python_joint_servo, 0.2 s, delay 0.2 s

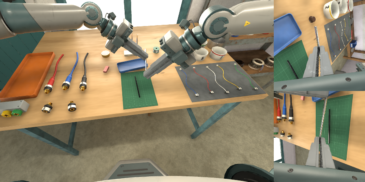R joints 115 50 -111 130 -69 40 76, 474 -71 109, 5 64 -76, -8 -76 -65, 4. L joints 101 30 -101 100 130 -40 47, 595 -70 108, -6 -76 -64, -5 -64 76, 5. Torso joints 535. Camera 130 -5 453, 61 -4 -79, -6 -100 0
right.servo_j([2.011, 0.879, -1.938, 2.270, -1.200, 0.692, 1.324])
right.gripper.move(0.004)
left.servo_j([1.754, 0.523, -1.766, 1.737, 2.262, -0.706, 0.823])
left.gripper.move(0.005)
torso.move(0.535)

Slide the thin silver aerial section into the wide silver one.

right.servo_j([1.989, 0.871, -1.923, 2.216, -1.166, 0.713, 1.268])
right.gripper.move(0.000)
left.gripper.move(0.000)
